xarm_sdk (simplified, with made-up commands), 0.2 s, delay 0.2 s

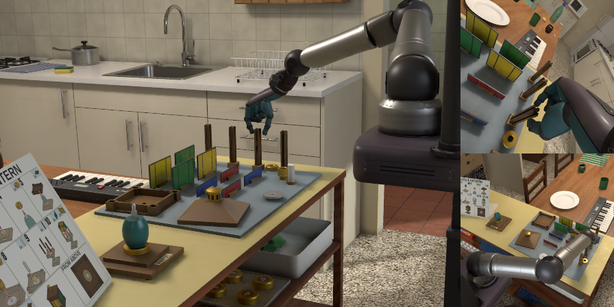R 586 -330 992, 4 0 -100, 100 -1 4, 14, tips 15 26 124, 15 68 126, 6 44 75, -10 40 66, -21 39 59. Base. Camera -281 1506 1460, 45 -86 -26, -89 -46 -3
arm.set_servo_cartesian([585.6, -329.8, 991.7, 177.9, -0.2, 89.5])
arm.set_gripper_position(127)
arm.move_thumb(14.7, 26.2, 124.1)
arm.move_index(15.3, 67.5, 125.6)
arm.move_middle(6.3, 43.5, 74.5)
arm.move_ring(-9.9, 40.3, 66.3)
arm.move_little(-21.5, 39.4, 59.3)
base.move(0.0, 0.0, 0.0)

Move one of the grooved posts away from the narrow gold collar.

arm.set_servo_cartesian([585.9, -328.8, 989.4, 177.9, -0.1, 89.4])
arm.move_thumb(14.8, 26.1, 124.2)
arm.move_index(15.1, 67.9, 125.7)
arm.move_middle(6.2, 43.5, 73.9)
arm.move_ring(-9.9, 40.3, 66.4)
arm.move_little(-21.3, 39.4, 59.3)
base.move(-0.2, -0.2, 0.0)
